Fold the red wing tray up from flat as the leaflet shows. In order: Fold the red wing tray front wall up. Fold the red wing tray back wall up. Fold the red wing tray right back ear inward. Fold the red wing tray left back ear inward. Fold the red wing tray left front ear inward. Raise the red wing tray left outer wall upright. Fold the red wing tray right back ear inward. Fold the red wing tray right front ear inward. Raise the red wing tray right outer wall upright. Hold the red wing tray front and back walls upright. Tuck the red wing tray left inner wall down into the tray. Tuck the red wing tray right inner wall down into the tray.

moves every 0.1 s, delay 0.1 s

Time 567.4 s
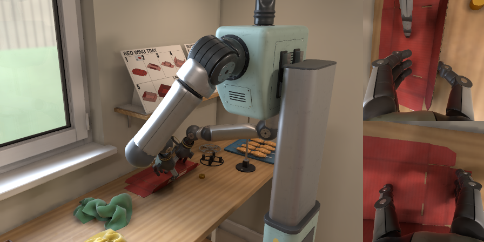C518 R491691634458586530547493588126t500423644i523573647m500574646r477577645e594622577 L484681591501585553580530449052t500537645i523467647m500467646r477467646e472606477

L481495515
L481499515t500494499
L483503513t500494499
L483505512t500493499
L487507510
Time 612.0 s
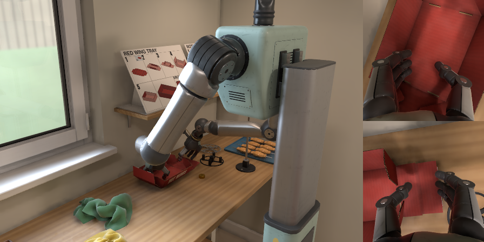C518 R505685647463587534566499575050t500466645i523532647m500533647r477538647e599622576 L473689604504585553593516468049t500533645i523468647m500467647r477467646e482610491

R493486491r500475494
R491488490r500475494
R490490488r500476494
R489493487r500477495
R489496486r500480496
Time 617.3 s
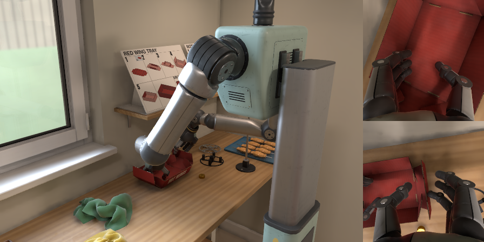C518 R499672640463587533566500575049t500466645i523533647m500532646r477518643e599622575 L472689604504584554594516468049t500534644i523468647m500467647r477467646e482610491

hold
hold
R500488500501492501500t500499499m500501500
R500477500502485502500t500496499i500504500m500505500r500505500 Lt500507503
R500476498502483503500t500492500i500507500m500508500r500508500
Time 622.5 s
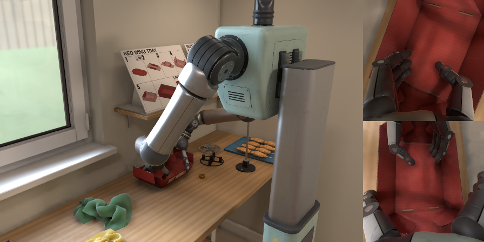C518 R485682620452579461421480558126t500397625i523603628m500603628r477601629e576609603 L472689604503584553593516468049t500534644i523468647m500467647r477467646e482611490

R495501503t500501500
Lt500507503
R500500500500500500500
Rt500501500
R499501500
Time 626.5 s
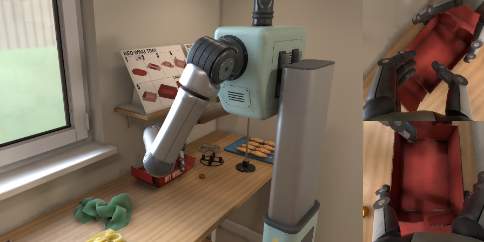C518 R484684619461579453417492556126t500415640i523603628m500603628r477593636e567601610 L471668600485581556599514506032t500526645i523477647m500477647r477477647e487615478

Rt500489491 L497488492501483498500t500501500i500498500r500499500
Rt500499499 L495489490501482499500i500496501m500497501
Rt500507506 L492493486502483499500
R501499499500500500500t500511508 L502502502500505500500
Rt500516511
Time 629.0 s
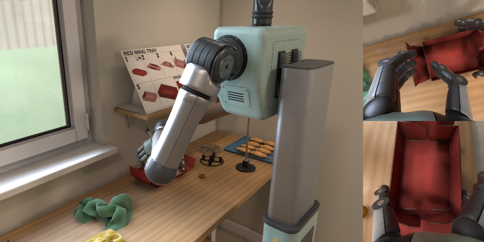C518 R484684620461579454417492556126t500415640i523603628m500603628r477589638e567602609 L461661586462580547582506556030t500525644i523477647m500478647r477477646e489616467

Rt499501501 L484502476502487499500e497497487
Rt498501501 L484502476502487499500e499498487
L484501477502487499500e498497488
L486502478501488499500e499497490
L488502481501490499500e499498492
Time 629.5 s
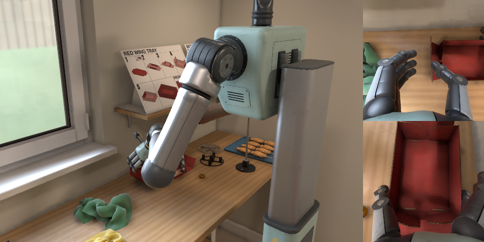C518 R484684620461579454417492556126t500415640i523603628m500603628r477589638e567602609 L452663573455580540567501574030t500525644i523477647m500478647r477477646e487614459

L492500489
L497499496500498500500
hold
hold
hold
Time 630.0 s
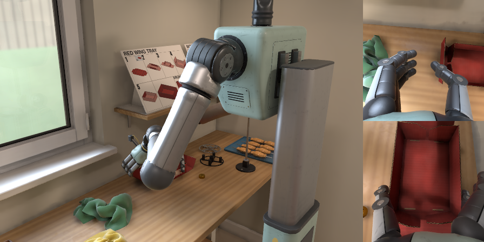C518 R484684620461579454417492556126t500415640i523603628m500603628r477589638e567602609 L449663568452580536559500580030t500525644i523477647m500478647r477477646e487613457

hold
L502500500
hold
hold
hold
L490518503500502500500
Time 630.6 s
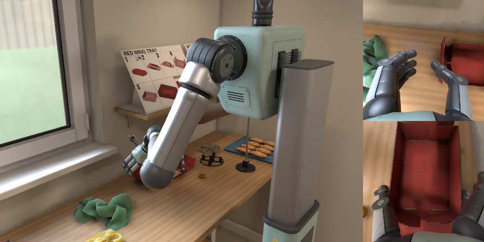C518 R484684620461579454417492556126t500415640i523603628m500603628r477589638e567602609 L449664568452580536560500580030t500525644i523477647m500478647r477477646e487613457

L481536506500505500500
L488534506e505504510
L500522507
L513508515
L522497524
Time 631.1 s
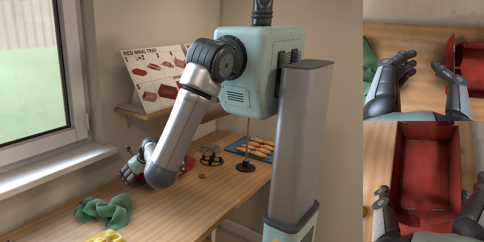C518 R484684620461579454417492556126t500415640i523603628m500603628r477588638e567602609 L445677572454580538563500578030t500525644i523477647m500478647r477477646e489615461

L524491527t500500501e498501525
L523490526e496500525
L520492524
L519497522
L516503519
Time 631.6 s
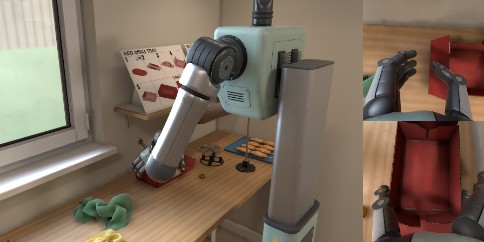C518 R484684620461579454417492556126t500415640i523603628m500603628r477588639e567602609 L457673586454580538563500578029t500524645i523477647m500478647r477477646e488616473

L514508516
L509514511t500501500
L505518507
L502512503
hold
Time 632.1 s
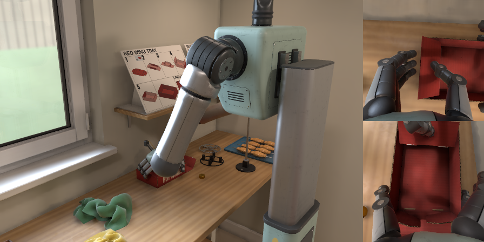C518 R484684620461579454417491556126t500415640i523603628m500603628r477588639e567602609 L462680593454580538563500578029t500524645i523477647m500478647r477477646e491617482

hold
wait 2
Li500509500m500505500r500494500
Li500515495
Lt500492500i500515495m500504500r500494500
Lt500486499i500515494
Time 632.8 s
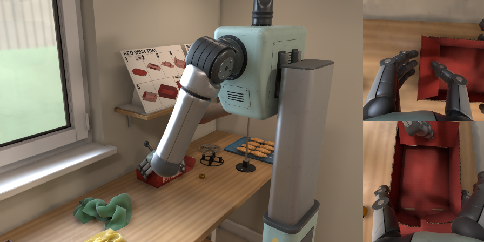C518 R484684620461579454417491556126t500415640i523603628m500603628r477588639e567602609 L462680593454580538563500578027t500525645i523483646m500480647r477473647e492617483

Lt500485499i500514493
Lt500484498i500513493
Lt500487498i500513492m500502500
Lt500494498i500511492m500504499
Lt500504499i500508493m500505499
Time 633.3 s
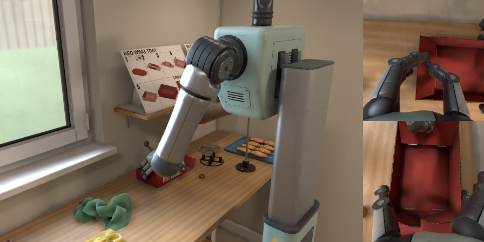C518 R484684620460579454417491556126t500415640i523603628m500603628r477588639e567602609 L462680593454580538563500578012t500509644i523504636m500480647r477470647e492617482

Lt500512499i500505494m500507498
Lt500511499i500504495m500508498
hold
L500500499t500506503i500502497m500496501
L500504499t500504504m500492501e498499502
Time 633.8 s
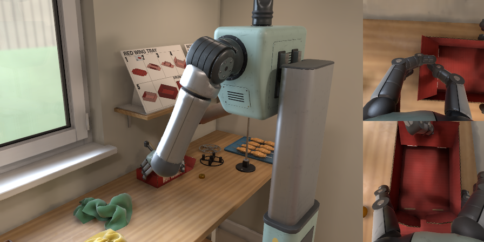C518 R484684620461579454417491556126t500415640i523603628m500603628r477588639e567602609 L462680593454580538563500578015t500518643i523513627m500485646r477470647e492617482

L501509499t500502505m500489502
L500510499t500498504i500500499m500496501
L501510499t500495501m500501500
R501499499500500500500 L500497499t500492498m500505499
L500493499t500491495
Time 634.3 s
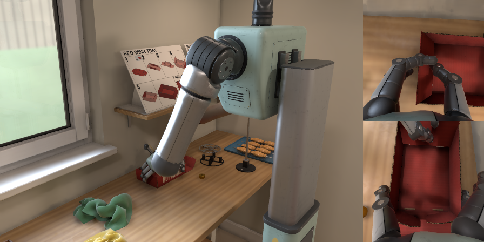C518 R484684620460579454417491556126t500415640i523603628m500603628r477588639e567602609 L462684593454580538563500578024t500520648i523514625m500478648r477470647e492617483

Lt500497495
Lt500502496
Lt500506496m500502500
L500500499
L500504499t500505498
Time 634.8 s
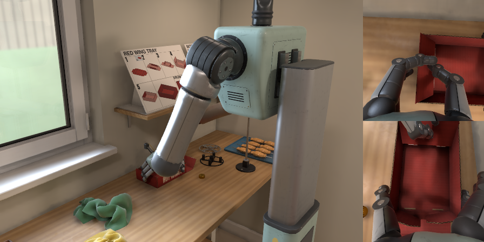C518 R484684620461579454417492556126t500415640i523603628m500603628r477588639e567602609 L462682593454580538563500578019t500518643i523514625m500481647r477470647e492617483

L499507499500500501500t500502501m500502499
L500505499t500498504m500501499
L500502499t500496505
R501499499 L500499499m500499500
L500498499
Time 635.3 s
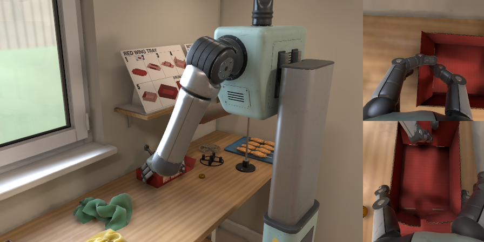C518 R484684620461579454417492556126t500415640i523603628m500603628r477588639e567602609 L461685593453580538563500578020t500520645i523514625m500483646r477470647e492617483

hold
hold
hold
L499501499
L499501500
L499501500
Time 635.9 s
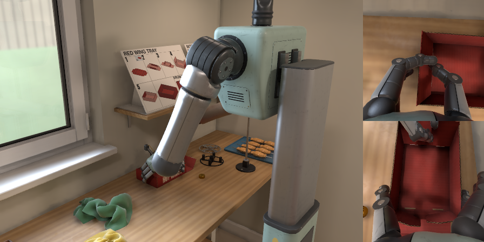C518 R484684620461579454417492556126t500416641i523603628m500603628r477588639e567602609 L461684593453580538563500578019t500519647i523514625m500483646r477470647e492617483

hold
hold
hold
L501501499
L501503499
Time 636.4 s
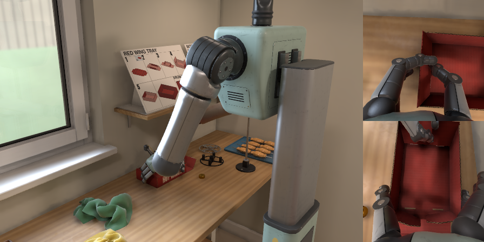C518 R484684620461579454417492556126t500416641i523603628m500603628r477588639e567602609 L461685593453580538563500578018t500519647i523514625m500483646r477470647e492617484

hold
hold
Lt500486497m500507501
Lt500475489i500499501m500512497
Li500499502m500513496
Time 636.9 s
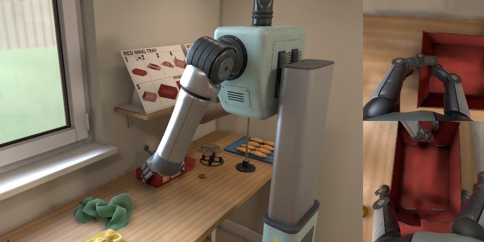C518 R484684620461579454417492556126t500416641i523603628m500603628r477588639e567602609 L461685594453580538563500578013t500515646i523514624m500485647r477470647e492617484

Lm500515494
Lt500484492
Lt500485492i500500502
hold
hold
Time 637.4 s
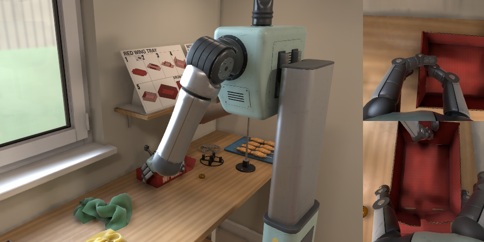C518 R484684620461579454417492556126t500416641i523603628m500603628r477588639e567602609 L461685594453580538563500578006t500509644i523514625m500486647r477470647e493617484

hold
L500507498498500501500
L500511498495500504500
L500514498493500505500i500499500
L500516498492500504500i500497502
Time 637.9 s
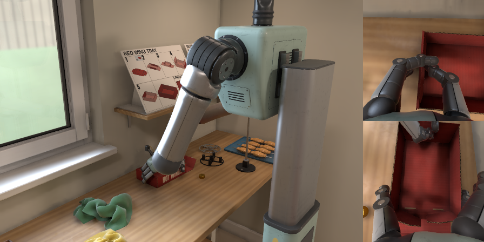C518 R485684619461579454417492556126t500416641i523603628m500603628r477588639e567602609 L461686594449579535563505578001t500507643i523517623m500488646r477470647e492616486

L500517497493500503500i500494504
L500517497495500502500i500492507
Li500492508
L499515496i500493507
hold
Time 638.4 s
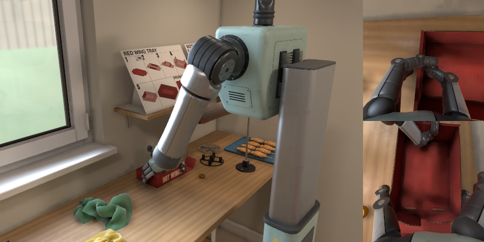C518 R485684619460579454417491556126t500416641i523603628m500603628r477588639e567601610 L461687594445578530561513578001t500505643i523515621m500487646r477470647e491615492

hold
Lt500515501i500500503m500492500r500499500
Lt500512499i500502502m500490501
Lt500510498i500503501m500490501
Lt500514500i500503501m500488501r500499500
Lt500517502i500501503m500488501
Lt500514502i500499504m500488500
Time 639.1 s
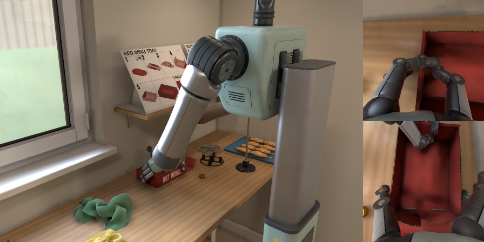C518 R485684619461579454417491556126t500416641i523603628m500603628r477588639e567601610 L461687594445578530561513578022t500517641i523518618m500477647r477470647e491615491

Lt500508502i500496506m500488500
Li500494507m500489499
Li500492509m500489499
Li500491509m500491499
Li500491508
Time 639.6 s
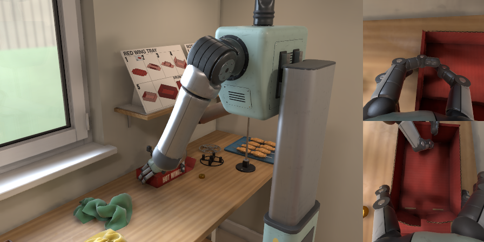C518 R485684619460579454417491556126t500416641i523603628m500603628r477588639e567601610 L461687594445578531561512578052t500530644i523517619m500460647r477469647e491615491

Li500493508
Rr500498501 L499513496i500495506
Rr500499500 L499503497i500498504
Rt500499500r500501500 L500494498498501498500i500501503
Rt500499499r500501499 L500492498504500495500i500503502e499502486
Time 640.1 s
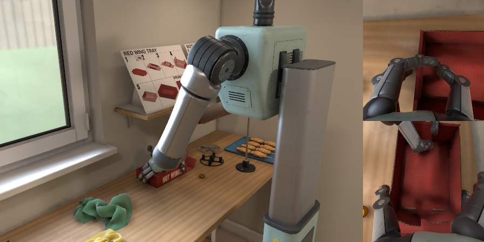C518 R485684620461579454417492556126t500416641i523603628m500603628r477588638e567601610 L461687594446578530562513577058t500530644i523514621m500454646r477469647e491615491

Rt500499499r500501499 L502493497509500492500i500503502
Rr500500499 L503500496508500493500t500501501i500500502
Rt500497498r500503498 L502506498i500499501
Rt500493494r500507494 L501508500502500499500
R500498500t500489490r500509493 L500507500i500498500m500500501
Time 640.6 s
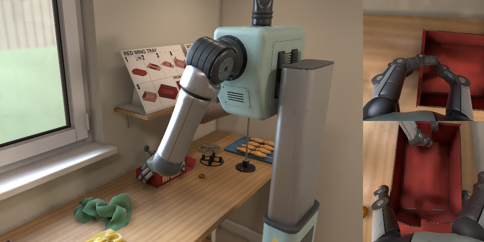C518 R485684619461579454417492556126t500415640i523603628m500603628r477590637e567602609 L461686593453580537562501578059t500530645i523516624m500454646r477469647e493617484

R500495499500503500500t500487489r500507495 Li500497502
R500490498499507501500t500490492r500503498 Li500496504
R502484497498512502500 L501506499i500494507
R503480498498515503500t500498498 Li500494507
R503486498498510502500 Li500493507
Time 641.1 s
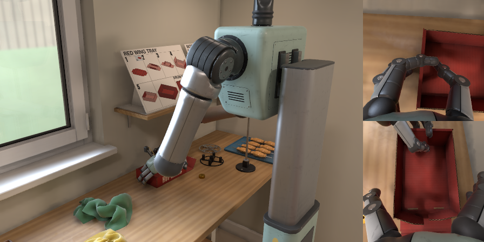C518 R485680619455578457424491564126t500402629i523603628m500603628r477597632e573607605 L461686594453579538562499578059t500531645i523516622m500454647r477469647e494617484

Li500493507
Li500494507
Li500495506
Li500496506
Li500496505
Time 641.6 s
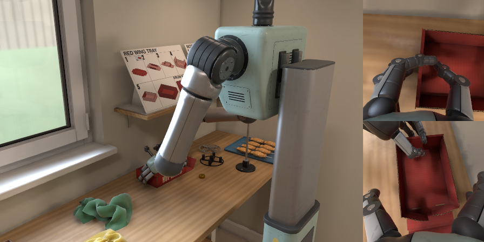C518 R485676619450577460430491571126t500401628i523603628m500603628r477597632e577611601 L462686594453579539562499578059t500531645i523514625m500454647r477469647e494617484

R500499499 Li500497505
Li500497504
Ri500499501m500499501
Ri500498501m500498501 Li500496503
Ri500497502m500497502
Ri500497502m500497502 Li500495503
R500497500500504501500t500503503i500498501m500498501r500496502
R500493502498511502500t500507506i500494503m500494503r500492505 Li500494505
R500490503497517502500t500510508i500491505m500491505r500490507 Li500494507
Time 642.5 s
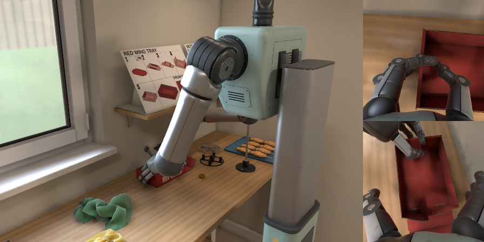C518 R485675619447576462433491574126t500402629i523598631m500599631r477595633e578612600 L461686594453579539562499578059t500531645i523515623m500454647r477469647e494617484

R500489504497519502500t500512509i500490507m500490507r500489508
R501489504498518502500t500512509i500489508m500489508r500489508
R502490505498518500500t500512508i500488508m500488508r500488507
R503490505498519499500t500512507i500488508m500488508r500488506 Li500496506
R504489504499519498500t500512505i500488506m500488506r500488504 Li500496505
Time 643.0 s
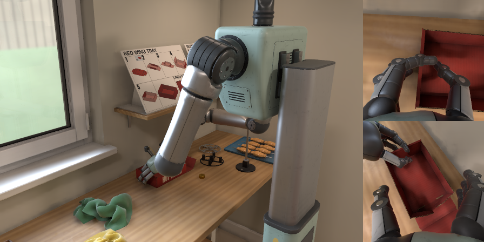C518 R486670622436573478462494592126t500417641i523583641m500583641r477580644e586618588 L462686594453579539562499578059t500531645i523514625m500454647r477469647e494617484

R505489504500519497500t500511503i500488504m500488504r500489502
R505489504500518497500i500488503m500488503r500490501 Li500496504
R506490506499518497500t500503501i500490501m500490501r500490500 Li500496504
R507492508499519498500i500491500m500491500r500490500 Li500496503
R511494512499519498500t500502500i500490500m500490500r500490500
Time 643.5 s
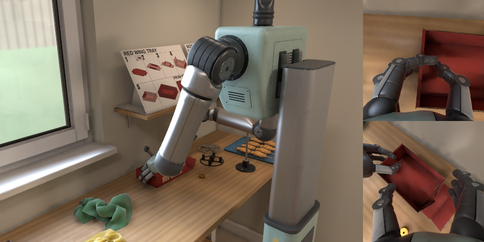C518 R489664626436576500496497600120t500429645i523566647m500566647r477563647e591622575 L461686594453579539562499578059t500531645i523515625m500454647r477469647e494617484

R514496515499518498500t500506500i500490500m500490500r500489500
R518498520500518498500t500509500i500489500m500489500r500489500 Li500495504
R521501523500519499500t500511500i500489500m500489500r500488500 Li500494505
R523502525499519499500t500511500i500488500m500488500r500488500 Li500494506
R523502526499519499500t500511499i500488500m500488500r500488500 Li500494507
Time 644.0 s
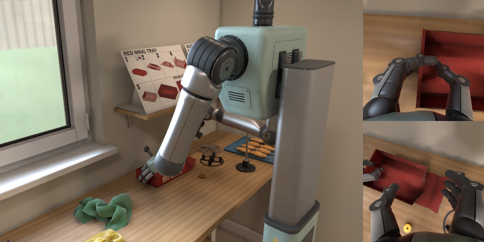C518 R498663637441578520531499595095t500438646i523551647m500551647r477547647e597623567 L461686594453579539562499578059t500531645i523515624m500454647r477469647e494617484

R523502526499519499500t500510499i500488500m500488500r500488500
R523502526499519499500t500510499i500488500m500488500r500488500 Li500495506
R521503523500517499500t500511500i500488500m500488500r500488500
R516502518500513499500t500511500i500488500m500488500r500488500 Li500496505
R510501511500508499500t500512500i500488500m500488500r500495500
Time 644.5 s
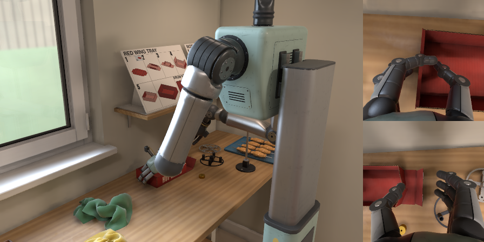C518 R510665650452580536560500580064t500452645i523533647m500534647r477530647e603623567 L462686594453579539562499578059t500531645i523514625m500454647r477469647e494617485

Rt500511500i500495500m500495500r500495500 Li500497504
Rt500511500i500495500m500495500
Rt500512500i500497500m500497500
Rt500512500 Li500497504
Rt500501500r500499500 Li500496504
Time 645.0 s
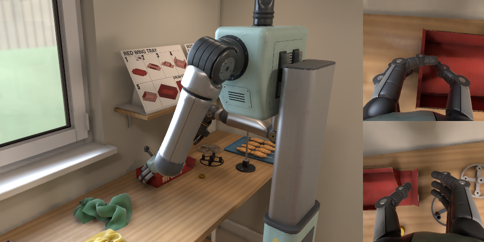C518 R512665652454580538564500577040t500467645i523524647m500524647r477523647e604623568 L461686594453579539562499578059t500531645i523515625m500454647r477469647e494617484

R500499500500501500500t500507498i500495499m500495499r500495499
R498501499t500501500i500504500m500504500r500504500 Li500495504
R491512496496503496500t500498500i500508500m500508500r500508500
R484524493493506492500t500494500i500511500m500511500r500512500 Li500494504
R484532492492506491500t500494500m500508500
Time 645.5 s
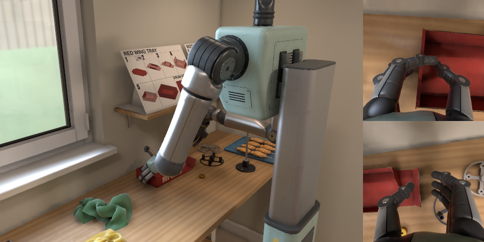C518 R510668651458583537566500575038t500471645i523527647m500527647r477526647e603623570 L462686594453579539562499578059t500531645i523515624m500454647r477469647e494617485

R487537492493504492500
R489538491494501494500e485497513 Li500494506
R489535489496500495500 Li500495506
R490521488498500497500 Li500496506
R489506487 Li500497505
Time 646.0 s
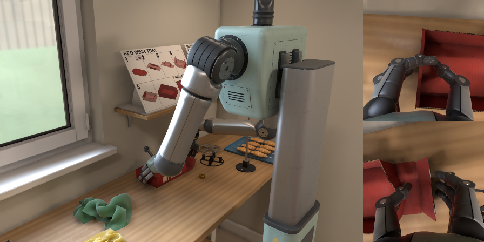C518 R503688646471591529570499571049t500466645i523532646m500532646r477533646e594622578 L462686594453579539562499578059t500531645i523514624m500454647r477469647e494617485

R490495488
R491489489 Li500497505
R491485489
R490482488
R489482487501500501500 Li500495505
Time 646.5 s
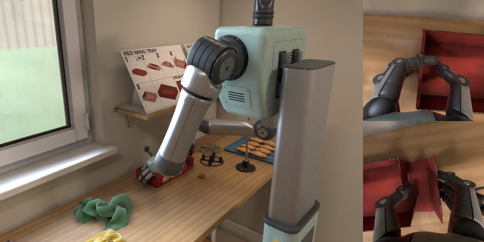C518 R498683640471591529570499571049t500466645i523533646m500533646r477533646e592622577 L461686594453579539562499578059t500531645i523515625m500454647r477469647e494617484

R488482485502500503500r500499500
R488484483503500503500 Li500495504
R487486482503500503500r500496500 Li500496502
R486490482503500503500r500495500
R484493481503500504500 Li500496502
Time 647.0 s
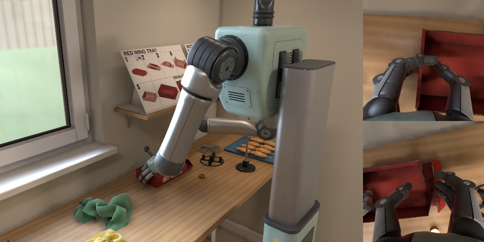C518 R491675632467588533570500571049t500466645i523533646m500533646r477535647e594622578 L461686594453579539562499578059t500531645i523515624m500454647r477469647e494617485

R485496482
R487498484r500499500e493498507 Li500496505
R489500488r500501500e493498506
R493502492e494499502 Li500497505
R497501495500500500500e496500499
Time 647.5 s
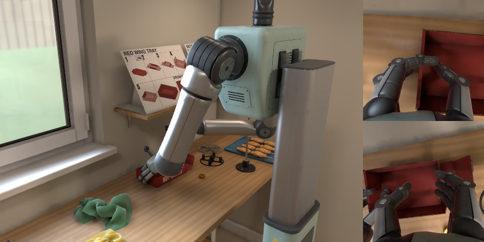C518 R484674624465587535570500571049t500466645i523533646m500533646r477532647e592621580 L461686594453579539562499578059t500531645i523515623m500454647r477469647e494617485

R500500500
R507499508 Li500497505
R515499516
R520500522
R519502522 Li500495506
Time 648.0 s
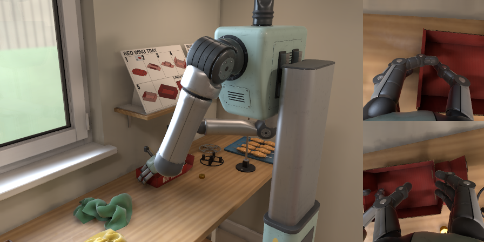C518 R488674628465587535570500571049t500466645i523533646m500533646r477532647e593621580 L461686594453579539562499578059t500531645i523516624m500454647r477469647e494617484

R518503521 Li500494506
R517502519 Li500493506
R515496517 Li500493506
R512490514e506500501 Li500492506
R507492508
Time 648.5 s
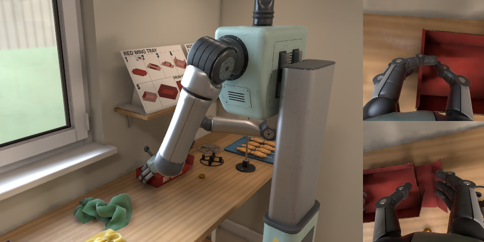C518 R497673638464587535570500571049t500466645i523533646m500533646r477532647e598622577 L461686594453579539562499578059t500531645i523514625m500454647r477469647e494617484

Li500493505
Li500495504
Li500496504
Li500498503
hold
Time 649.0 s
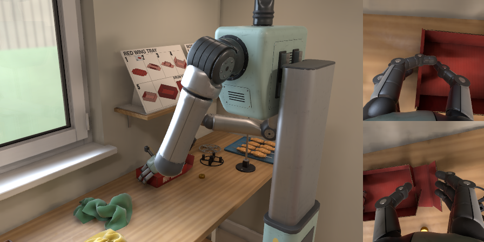C518 R498672640465587535570500571049t500466645i523533646m500533646r477532647e599622577 L462686594453579539562499578059t500531645i523514625m500454647r477469647e494617485

R505500506 Li500499504
R513502517
R514511519499500499500
R508526512498500498500 Li500496505
R499534501497500497500 Li500495504
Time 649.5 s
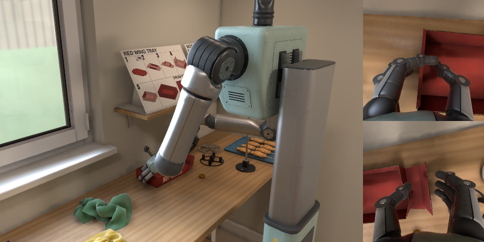C518 R502676646466587534570500571049t500466645i523533646m500533646r477532647e598622576 L461686594453579539562499578059t500531645i523516625m500454647r477469647e494617484

R493534492497500497500 Li500494504
R489525487498500498500 Li500493504
R488513485 Li500493504
R489503487e496499503 Li500493505
R491499489 Li500493506
